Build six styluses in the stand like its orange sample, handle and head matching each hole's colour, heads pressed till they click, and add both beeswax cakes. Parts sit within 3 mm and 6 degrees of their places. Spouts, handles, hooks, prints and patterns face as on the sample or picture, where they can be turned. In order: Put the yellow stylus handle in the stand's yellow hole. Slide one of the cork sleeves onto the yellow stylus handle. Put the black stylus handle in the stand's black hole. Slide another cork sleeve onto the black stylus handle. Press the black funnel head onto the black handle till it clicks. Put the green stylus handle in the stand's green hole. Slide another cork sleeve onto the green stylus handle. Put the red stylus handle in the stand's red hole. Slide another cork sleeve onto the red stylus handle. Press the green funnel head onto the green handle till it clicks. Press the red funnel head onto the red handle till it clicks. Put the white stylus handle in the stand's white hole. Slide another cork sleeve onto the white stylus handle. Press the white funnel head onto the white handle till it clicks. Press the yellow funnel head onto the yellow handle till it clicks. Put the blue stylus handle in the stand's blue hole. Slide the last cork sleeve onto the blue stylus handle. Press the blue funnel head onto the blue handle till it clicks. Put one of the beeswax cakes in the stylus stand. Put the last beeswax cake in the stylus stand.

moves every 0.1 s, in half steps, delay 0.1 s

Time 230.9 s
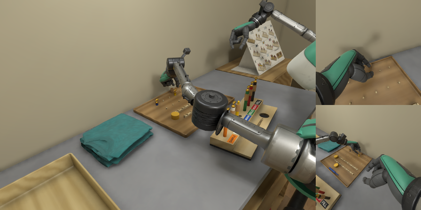C529 R593563505473582449411500546011t515529625i515565626m506543574r490541566l479539559e682566471 L512607495535587535570500428006t515469624i516438626m506457574r490460566l478461559e529578377

L499528499e494506497
L501522499
L500516497
hold
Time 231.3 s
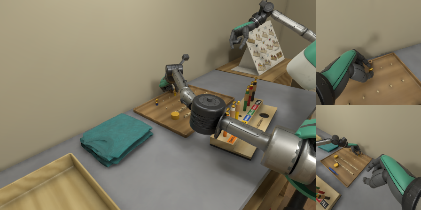C529 R593563505473582449411500546011t515529625i515565626m506543574r490541566l479539559e682566471 L512613495536586535569500428006t515469624i516438626m506457574r490460566l478461559e528579377

hold
L500500500
hold
Lt500497500i500504500
Lt500495500i500506500
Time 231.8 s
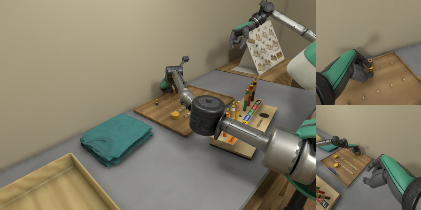C529 R593563505473582449411500546011t515529625i515565626m506543574r490541566l479539559e682566471 L512614495536586535569500428006t515468624i516438626m506457574r490460566l478461559e528580377

L501498501t500495500i501506500
Lt500495500i501507500
Lt500495500i501507500
Lt500498499i500504498
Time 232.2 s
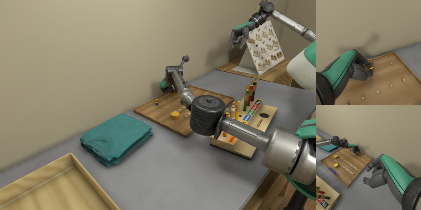C529 R593563505473582449411500546011t515529625i515565626m506543574r490541566l479539559e682566471 L512614495536586535569500428000t515464625i516444627m506457574r490460566l478461559e528580377

L501500499t500494498i501507497m500500498r500499498l501499499
Lt501495498i501504498m500500497r500500497l501499498
Lm500500497l501500497
Lm500500497r500500497l500500498
